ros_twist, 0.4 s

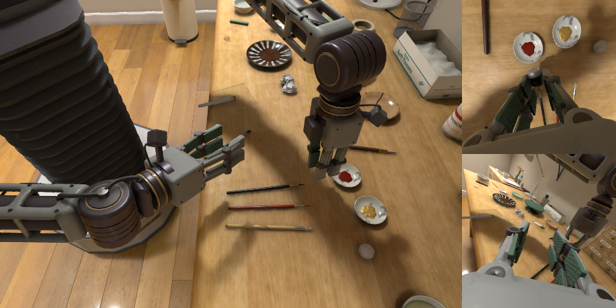R 634 163 141, -2 98 -21, 98 6 20, 46. L 775 303 75, 11 -3 -99, 86 -50 11, 22. Camera 891 -51 562, -45 40 -80, 70 72 -3

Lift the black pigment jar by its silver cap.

right_twist: {linear: {x: 0.000, y: 0.000, z: 0.000}, angular: {x: 0.00, y: 0.00, z: 0.00}}
right_gripper: {position: 0.047}
left_twist: {linear: {x: -0.092, y: 0.042, z: -0.004}, angular: {x: 0.06, y: 0.09, z: -0.72}}
left_gripper: {position: 0.013}
